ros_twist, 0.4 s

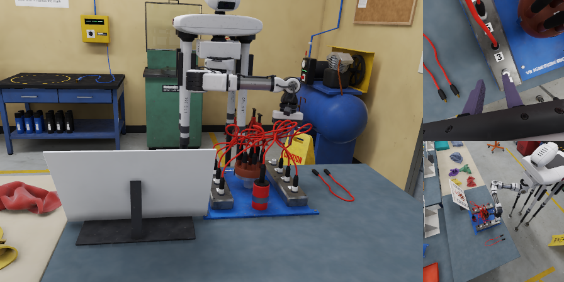R 685 200 160, 12 -4 -99, -17 -99 2, 32. Base. Camera 1907 -282 605, -93 14 -33, 14 99 4

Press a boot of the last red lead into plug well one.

twist: {linear: {x: -0.020, y: 0.236, z: -0.095}, angular: {x: 0.12, y: 1.14, z: 0.28}}
gripper: {position: 0.032}
cmd_vel: {linear: {x: 0.000, y: 0.000}, angular: {z: 0.000}}
